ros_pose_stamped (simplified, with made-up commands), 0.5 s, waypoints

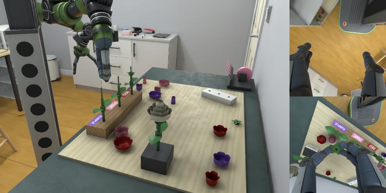R 145 -466 1064, 0 0 -100, 6 100 0, 18, tips 0 -24 146, 12 12 147, -12 12 148. L 140 220 868, 15 0 -99, -99 0 -15, 126, tips 0 75 145, 12 -74 147, -12 -74 147. Base. Camera 36 -1165 1308, 30 86 -42, 95 -32 0
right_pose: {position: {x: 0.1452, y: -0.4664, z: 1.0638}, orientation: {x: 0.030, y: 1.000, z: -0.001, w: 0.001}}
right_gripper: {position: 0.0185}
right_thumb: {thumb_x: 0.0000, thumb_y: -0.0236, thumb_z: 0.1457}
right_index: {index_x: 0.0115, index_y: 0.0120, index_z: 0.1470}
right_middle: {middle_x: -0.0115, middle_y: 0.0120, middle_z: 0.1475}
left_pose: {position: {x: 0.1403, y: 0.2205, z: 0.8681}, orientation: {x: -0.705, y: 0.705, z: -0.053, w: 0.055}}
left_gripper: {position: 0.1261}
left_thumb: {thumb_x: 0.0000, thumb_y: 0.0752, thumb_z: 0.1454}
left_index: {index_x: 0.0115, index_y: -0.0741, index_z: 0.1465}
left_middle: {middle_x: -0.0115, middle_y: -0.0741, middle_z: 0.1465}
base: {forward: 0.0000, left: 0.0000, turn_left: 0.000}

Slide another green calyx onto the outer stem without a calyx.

right_pose: {position: {x: 0.1310, y: -0.4645, z: 1.0475}, orientation: {x: 0.030, y: 1.000, z: 0.000, w: 0.000}}
right_gripper: {position: 0.0040}
right_thumb: {thumb_x: 0.0000, thumb_y: -0.0151, thumb_z: 0.1433}
right_index: {index_x: 0.0115, index_y: 0.0055, index_z: 0.1444}
right_middle: {middle_x: -0.0115, middle_y: 0.0058, middle_z: 0.1452}
left_pose: {position: {x: 0.1401, y: 0.2206, z: 0.8681}, orientation: {x: -0.705, y: 0.705, z: -0.052, w: 0.055}}
base: {forward: 0.0001, left: 0.0000, turn_left: 0.000}
